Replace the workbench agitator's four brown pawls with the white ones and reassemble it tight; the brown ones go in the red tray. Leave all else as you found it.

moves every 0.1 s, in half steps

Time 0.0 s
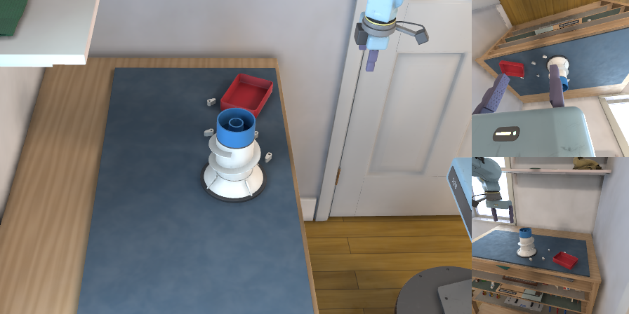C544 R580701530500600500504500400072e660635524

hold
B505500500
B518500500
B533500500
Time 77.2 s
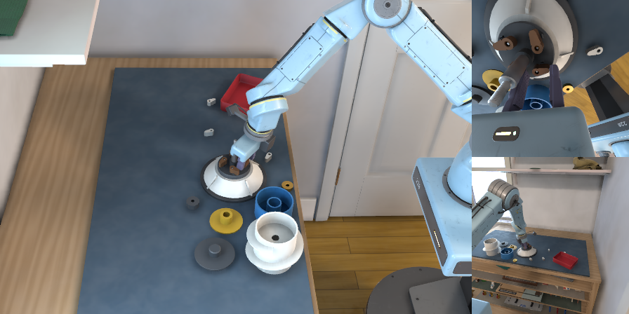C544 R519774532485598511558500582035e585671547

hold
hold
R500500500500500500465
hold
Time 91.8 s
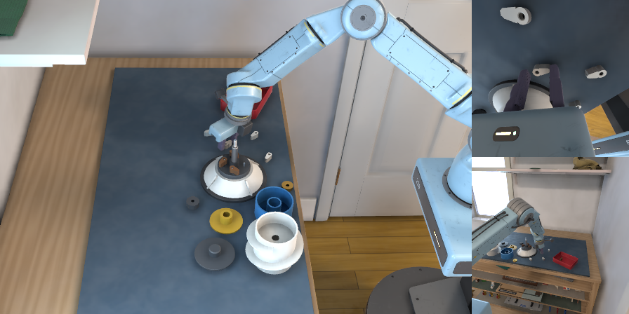C544 R508787561488598513573500568033e579688561

R498506499
hold
R500500500500500500467
hold
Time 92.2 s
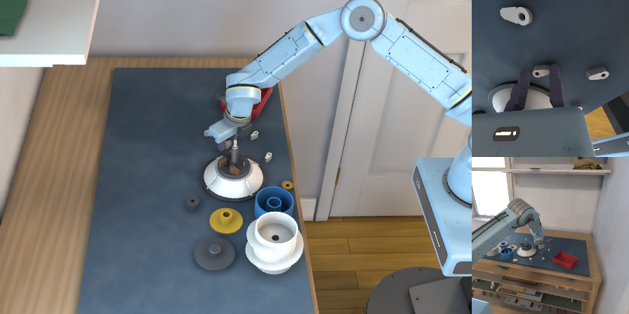C544 R507787561488598513573500568029e579689561

hold
hold
hold
hold
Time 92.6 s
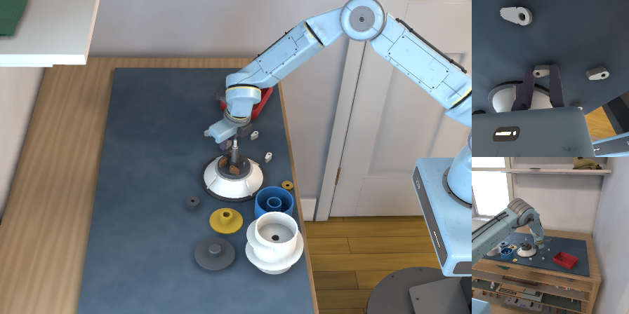C544 R507787561488598513573500568024e579689561

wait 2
R500494500
R500484500
R500464500
R500444500
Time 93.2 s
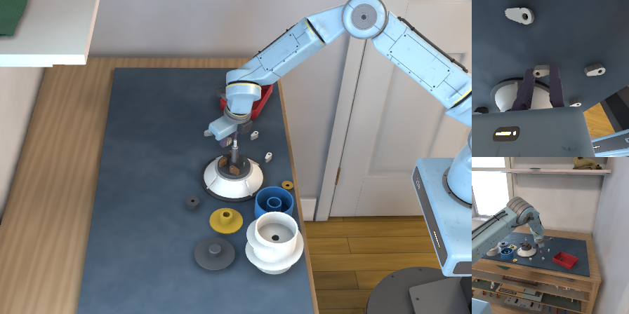C544 R507783561488598513573500568024e580687561

R500420500
R501404498
R507400486500498500500
R511408470500494500500
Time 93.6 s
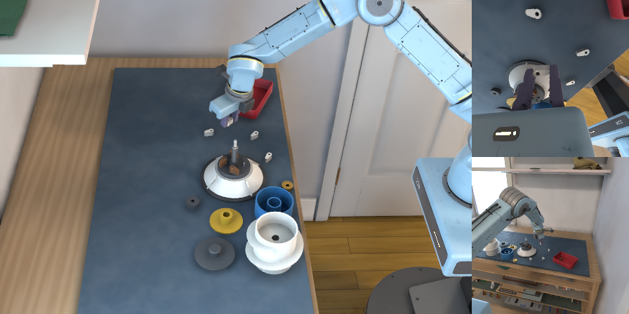C544 R508764560487598513573501569024e586676558

R519426447502488499500
R528444426502484499500
R532468413499484498500
R532488413499482498500e516472475
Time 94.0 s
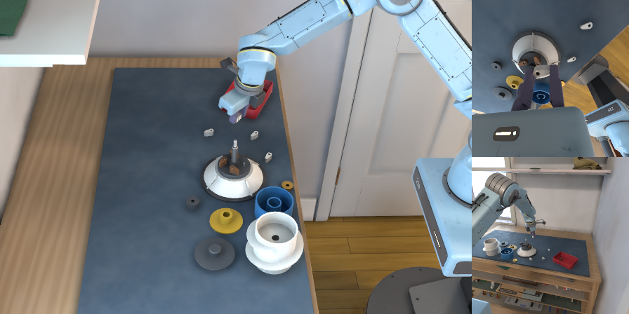C544 R514751545486598512565500576024e592665551

R527502422500484500500
R521512440500488500500
R513534465
R507558486
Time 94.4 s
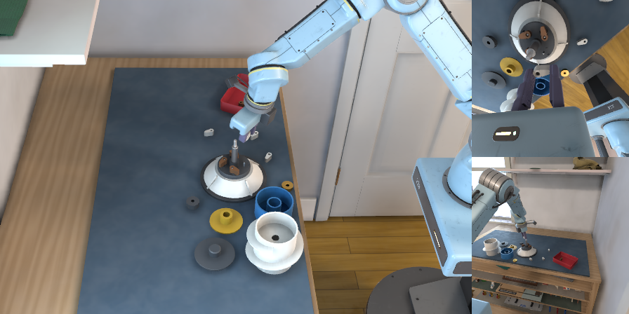C544 R518754532485598511558500582024e592663548

R501572498
R500570500498498501500
R500550500
R500528500
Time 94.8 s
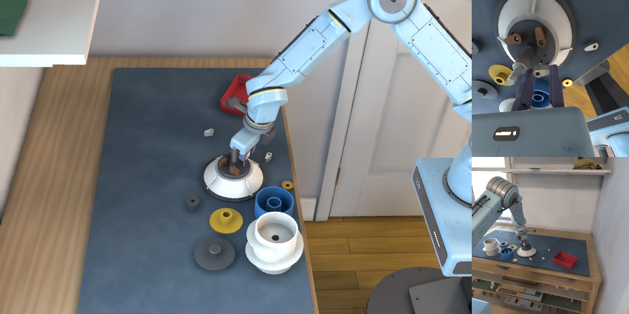C544 R518768532486598510557500582024e587669548

hold
hold
hold
hold
hold
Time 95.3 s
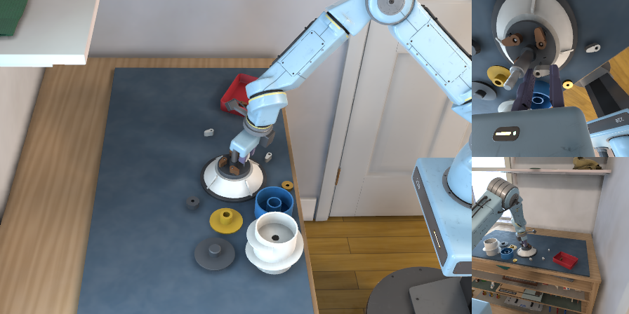C544 R518770532485598510557500582024e586670548

R500508500
R500516500
R500520500
R500516500
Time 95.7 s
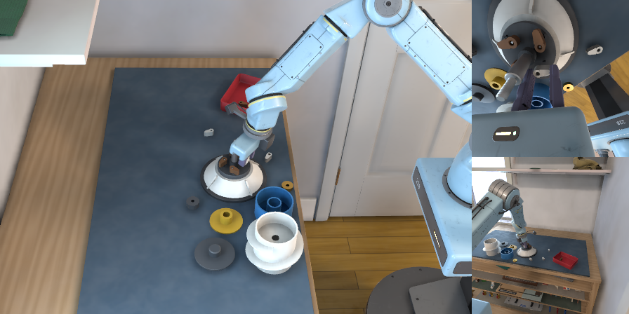C544 R518773532485598510557500582024e585671548

R500514500
R500514500
R500510500
hold
hold
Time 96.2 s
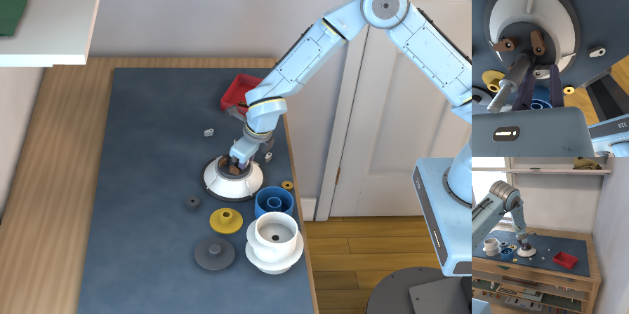C544 R518775532485598510557500582024e584672548

R500502500499500498510
R500502500499500498508
R500502500500500500500
hold
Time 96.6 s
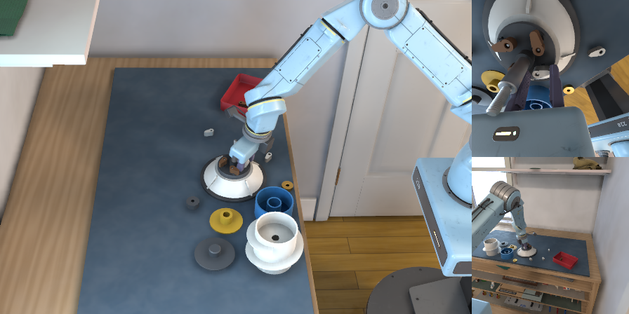C544 R518775532486599510557500582032e584673548

hold
hold
R501498502
R501496504
R502488501
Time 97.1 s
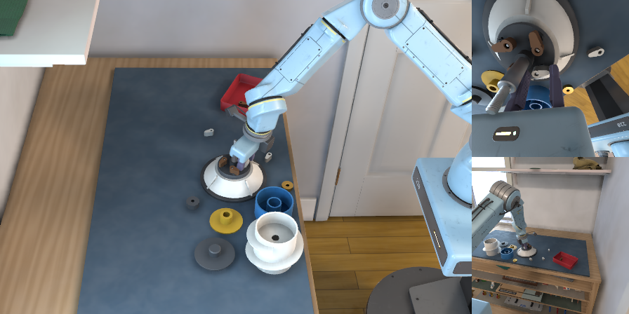C544 R519774532486599510557500582032e584672549

R502480499500502500500
R501472496500512500500
R502470493500524500500
R502478485500544500500
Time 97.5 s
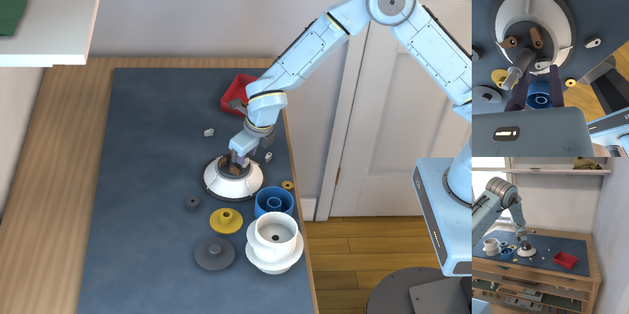C544 R519769531487598511567500574032e586669547

R501492479500564500500
R497500474502576499500e483504459
R497500472502582499500e480508458
R493500473500584500500
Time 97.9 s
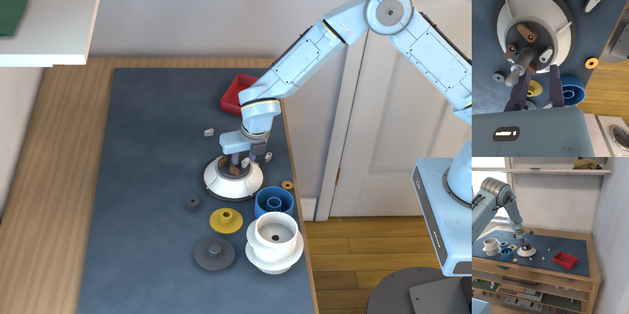C544 R518768526495598517597500525032e583669538

R489500476500582500500
R484500479502580499500
R480500480502580499500
R481502482500572500500
